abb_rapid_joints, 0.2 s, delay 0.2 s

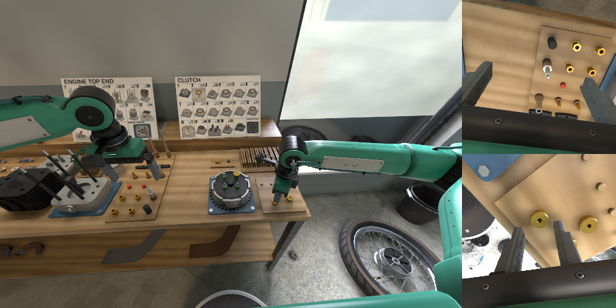R joints 88 51 -95 125 -94 86 10, 460 -200 54, 0 0 -100, 90 -43 0, 36. L joints 113 58 -98 125 106 -92 65, 453 249 201, 1 0 -100, 2 100 0, 110. Torso joints 550. Base. Camera 139 -6 541, 76 -5 -65, -7 -100 0
T_ROB_R: MoveAbsJ [88.3,51.2,-94.6,125.2,-94.4,85.8,9.8], vmax, fine, tool0;
T_ROB_R: g_MoveTo 35.6;
T_ROB_L: MoveAbsJ [112.7,58.3,-97.6,125.0,105.9,-92.5,65.3], vmax, fine, tool0;
T_ROB_L: g_MoveTo 109.7;
Set_torso [549.7];
Set_base [0.0,0.0,0.0];

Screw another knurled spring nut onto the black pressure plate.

T_ROB_R: MoveAbsJ [87.7,51.1,-95.1,125.0,-95.2,85.3,-0.2], vmax, fine, tool0;
